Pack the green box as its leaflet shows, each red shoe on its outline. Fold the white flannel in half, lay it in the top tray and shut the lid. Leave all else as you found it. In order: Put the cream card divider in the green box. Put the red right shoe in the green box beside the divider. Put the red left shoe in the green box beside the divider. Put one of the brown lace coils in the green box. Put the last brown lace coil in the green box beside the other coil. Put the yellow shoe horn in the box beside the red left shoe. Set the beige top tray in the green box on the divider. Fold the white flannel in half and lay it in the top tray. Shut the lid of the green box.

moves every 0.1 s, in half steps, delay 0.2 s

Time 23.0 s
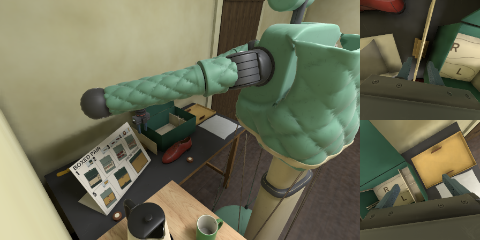C532 R521660593480592533586500551110e645576620 L443695516500600500570500572040e433583403

hold
hold
L504510501
L504526501502498501500
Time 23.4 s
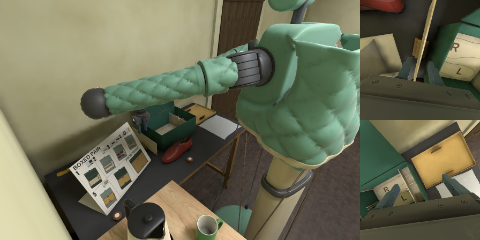C532 R521660593480592533586500551110e645576620 L443695516500600500570500572040e433583403

L504542501
L504550499
L503544499
L503534499
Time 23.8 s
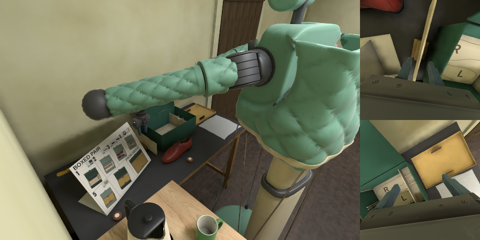C532 R521660593480592533586500551110e645576620 L443699517500600501569499572040e433586405

L503518499e498508525
Le498502520
hold
L505496497499500502460
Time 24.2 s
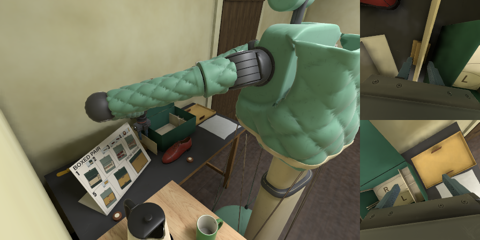C532 R521660593480592533586500551110e645576620 L443709517500600500569499572040e433589407

hold
hold
hold
L503494499
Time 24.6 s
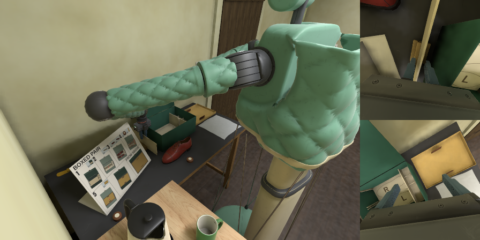C532 R521660593480592533586500551110e645576620 L443709517499600501569500572024e433588408

L503484499
L503470499
L503448499
L503432499
